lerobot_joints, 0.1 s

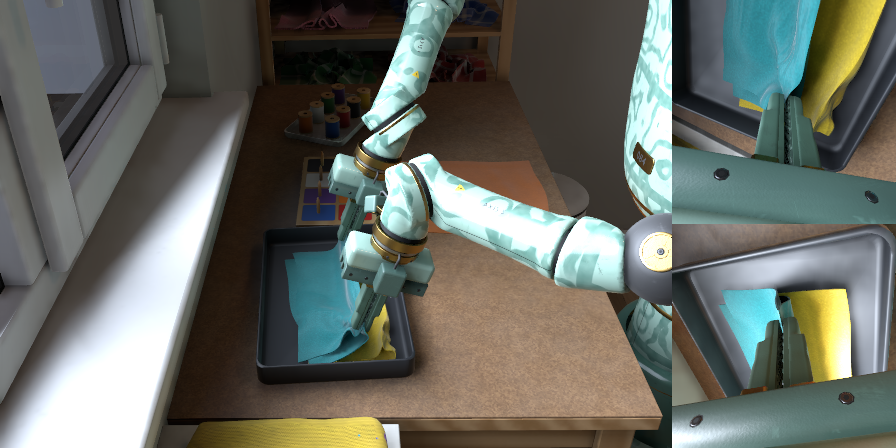R joints 83 14 -119 73 -132 57 -27, 555 -96 58, 35 0 -94, -94 1 -35, 2. L joints 44 15 -54 76 53 -92 -18, 549 115 57, 33 0 -94, -94 1 -33, 3. Torso joints 395. Base. Camera 616 889 715, -4 -84 -54, -100 6 -3
{"right_j1.pos": 82.5, "right_j2.pos": 14.3, "right_j3.pos": -119.3, "right_j4.pos": 73.1, "right_j5.pos": -132.2, "right_j6.pos": 57.3, "right_j7.pos": -27.3, "right_grip.pos": 2, "left_j1.pos": 44.3, "left_j2.pos": 15.1, "left_j3.pos": -54.0, "left_j4.pos": 75.7, "left_j5.pos": 53.2, "left_j6.pos": -92.5, "left_j7.pos": -17.8, "left_grip.pos": 3, "t1.pos": 394.5, "forward.pos": 0.0, "left.pos": 0.0, "turn_left.pos": 0.0}

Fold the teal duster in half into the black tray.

{"right_j1.pos": 81.3, "right_j2.pos": 14.1, "right_j3.pos": -119.2, "right_j4.pos": 72.4, "right_j5.pos": -130.8, "right_j6.pos": 57.1, "right_j7.pos": -28.3, "right_grip.pos": 1, "left_j1.pos": 43.7, "left_j2.pos": 14.8, "left_j3.pos": -54.2, "left_j4.pos": 74.9, "left_j5.pos": 53.9, "left_j6.pos": -92.9, "left_j7.pos": -17.8, "left_grip.pos": 2, "t1.pos": 394.5, "forward.pos": -0.1, "left.pos": 0.1, "turn_left.pos": 0.0}
